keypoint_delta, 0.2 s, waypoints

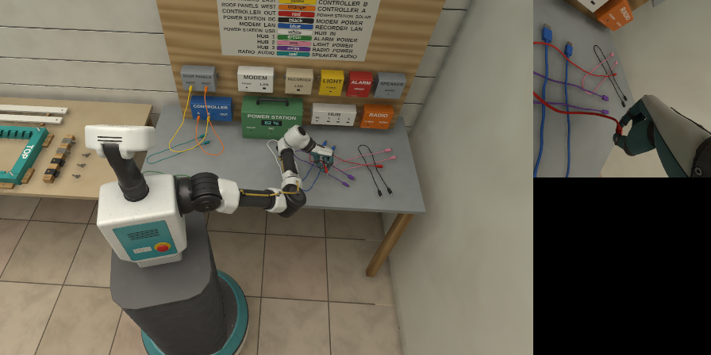R 276 1238 986, 24 88 -41, 94 -12 31, 2, tips 15 34 124, 16 56 126, 7 45 63, -10 43 57, -22 41 51. Base. Camera 2168, 1 80 60, 100 -1 0

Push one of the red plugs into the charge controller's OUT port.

R502454524503511529495511525t501508498i501492497m500500500r499500499l501499500 B500500500
